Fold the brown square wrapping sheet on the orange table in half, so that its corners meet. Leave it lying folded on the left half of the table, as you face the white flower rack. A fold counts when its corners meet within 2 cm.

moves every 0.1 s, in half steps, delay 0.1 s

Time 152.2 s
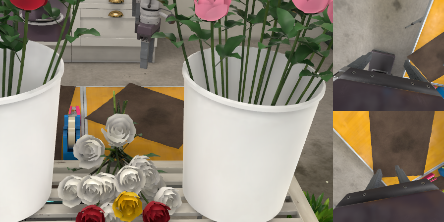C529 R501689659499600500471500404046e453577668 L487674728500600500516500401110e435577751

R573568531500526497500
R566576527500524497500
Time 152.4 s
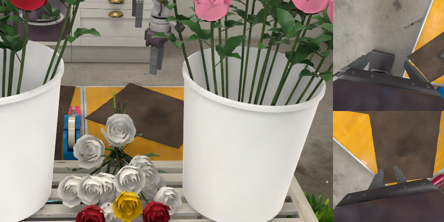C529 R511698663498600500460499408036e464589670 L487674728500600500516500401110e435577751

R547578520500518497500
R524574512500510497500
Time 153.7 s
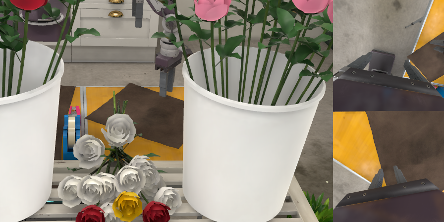C529 R518717666500600500452500412036e473604671 L486674728500600500516500401110e435577751

hold
hold
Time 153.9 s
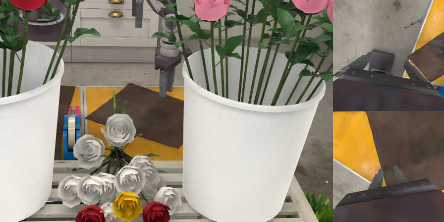C529 R518717666500600500452500412036e473604671 L486674728500600500516500401110e435577751

hold
R500500503500502500500
R503504506
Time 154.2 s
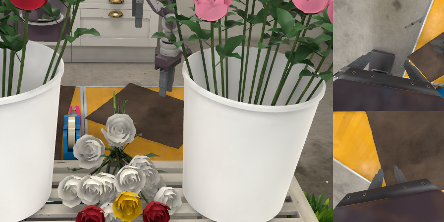C529 R518717666500600500452500412036e473604671 L486674728500600500516500401110e435577751

R503506508500502500500
R502506507
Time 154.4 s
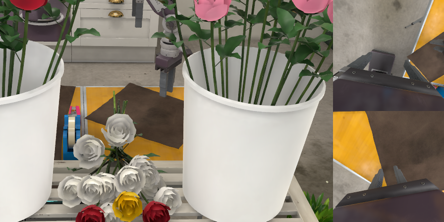C529 R519718667500600500451500413036e474605671 L486674728500600500516500401110e435577751

R500508503
R499510501
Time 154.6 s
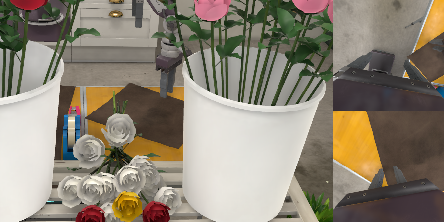C529 R519719667500600500451500413036e474606671 L486674728500600500516500401110e435577751

R497510500
R499508501
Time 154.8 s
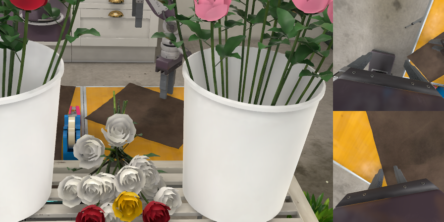C529 R519721667500600500451500413036e474607671 L486674728500600500516500401110e435577751

R499508501
R499510501
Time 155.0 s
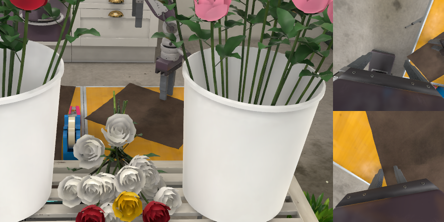C529 R519722667500600500451500413036e475608671 L486674728500600500516500401110e435577751

R497510500
R499498501
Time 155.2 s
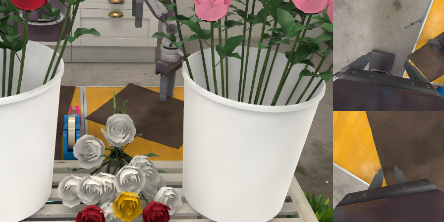C529 R519722667500600500451500413036e475608671 L486674728500600500516500401110e435577751

hold
hold
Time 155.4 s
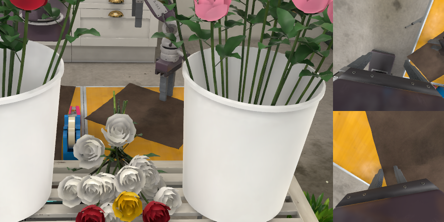C529 R519722667500600500451500413036e475608671 L486674728500600500516500401110e435577751

R497498500
hold
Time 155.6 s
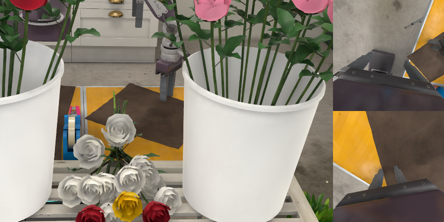C529 R519722667500600500451500413036e475608671 L487674728500600500516500401110e435577751

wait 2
R499500501
R499502501500500500492
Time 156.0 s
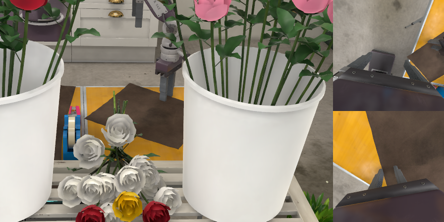C529 R519722667500600500451500413036e475608671 L486674728500600500516500401110e435577751

hold
hold
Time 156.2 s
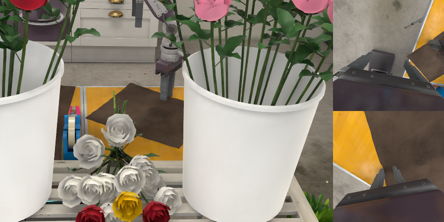C529 R519722667500600500451500413028e475608671 L486674728500600500516500401110e435577751

hold
R499502501500500500493
hold
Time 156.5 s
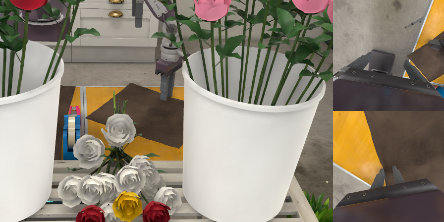C529 R519722667500600500451500413021e475609671 L486674728500600500516500401110e435577751

R497502503500500500493
hold
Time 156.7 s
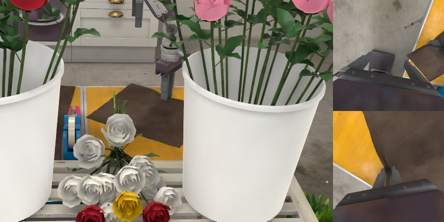C529 R519722667500600500451500413014e475608671 L486674728500600500516500401110e435577751

R499502501500500500495
hold
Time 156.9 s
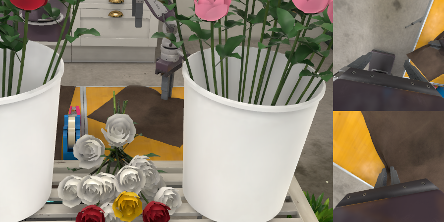C529 R519722667500600500451500413009e475608671 L486674728500600500516500401110e435577751

R499502501500500500497
hold
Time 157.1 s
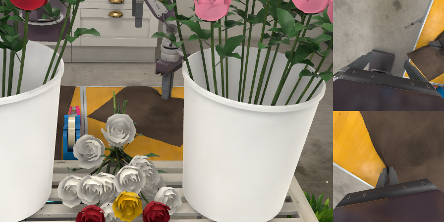C529 R519722667500600500451500413002e475609671 L486674728500600500516500401110e435577751

R499502501500500500507
hold
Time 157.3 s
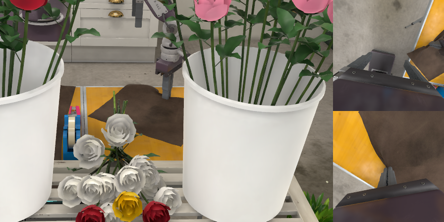C529 R519722667500600500451500413002e475609671 L486674728500600500516500401110e435577751

hold
hold
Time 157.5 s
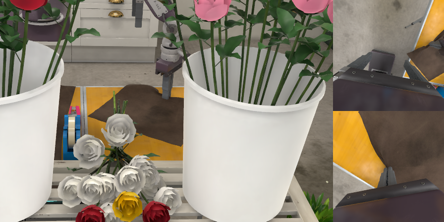C529 R519722667500600500451500413009e475609671 L486674728500600500516500401110e435577751

R499502501500500500497
hold
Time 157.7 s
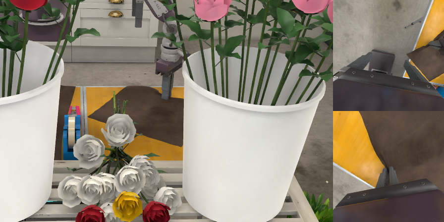C529 R519722667500600500451500413009e475609671 L486674728500600500516500401110e435577751

hold
R497502500500500500507
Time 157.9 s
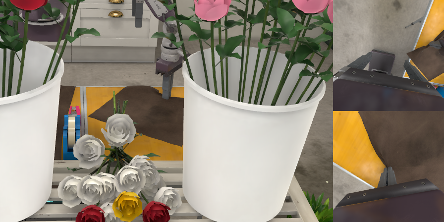C529 R519722667500600500451500413002e475609671 L486674728500600500516500401110e435577751

hold
hold
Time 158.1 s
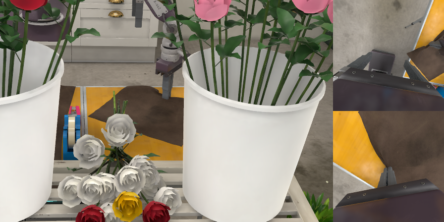C529 R519722667500600500451500413003e475609671 L486674728500600500516500401110e435577751

hold
hold
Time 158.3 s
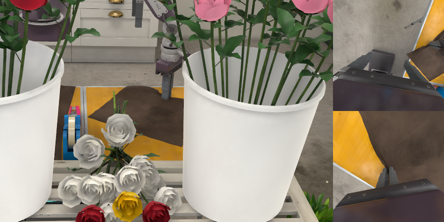C529 R519722667500600500451500413008e475609671 L486674728500600500516500401110e435577751

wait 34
R497502503500500500495
hold
hold
